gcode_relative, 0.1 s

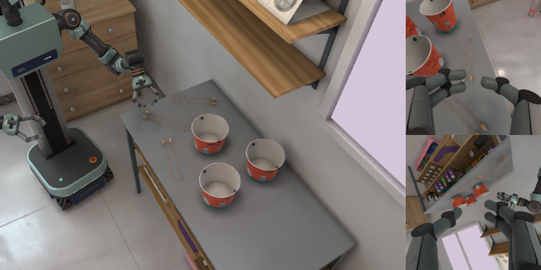R 487 -178 300, 44 76 -48, -67 63 39, 38, tips 0 -28 145, 12 27 146, -12 27 146. L 624 283 239, 66 -18 -73, -45 -87 -19, 21, tips 0 20 130, 12 -18 130, -12 -18 130. Base. Camera 1691 -424 1576, -45 45 -77, 68 74 4

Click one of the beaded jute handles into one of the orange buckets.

T1 G91 G1 X0.1 Y0.3 Z0.0 A0.0 B0.0 C0.0 S38.3
T2 G91 G1 X0.1 Y0.3 Z-0.1 A0.0 B0.0 C0.0 S21.2
M100 (base) 0.9 -5.2 0.2
